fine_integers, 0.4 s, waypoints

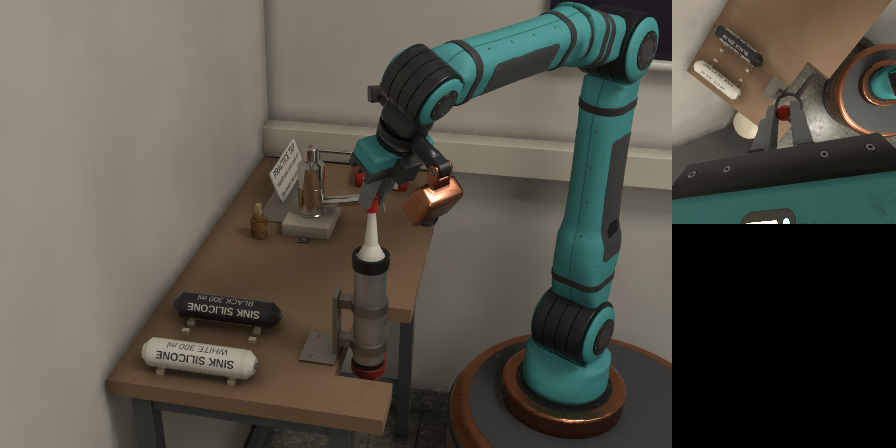R 289 493 298, 38 -17 -91, -41 -91 0, 17. Camera -218 1541 891, 42 -77 -48, -88 -48 0
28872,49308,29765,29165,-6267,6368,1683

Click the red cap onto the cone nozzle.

28854,49278,27791,29185,-6255,6350,25
